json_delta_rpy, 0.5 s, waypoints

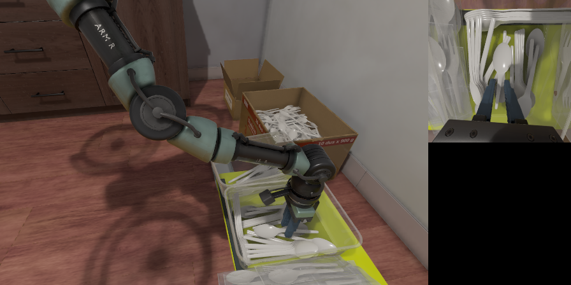R 373 -321 301, 1 0 -100, 45 89 0, 19. Camera 60 -473 836, 39 67 -64, 86 -50 0

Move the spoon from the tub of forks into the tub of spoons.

{"arm": {"position": {"x": -1.2, "y": -0.2, "z": 92.2}, "rotation": {"roll": 0.1, "pitch": -0.4, "yaw": -0.1}, "grip": 0.74}}
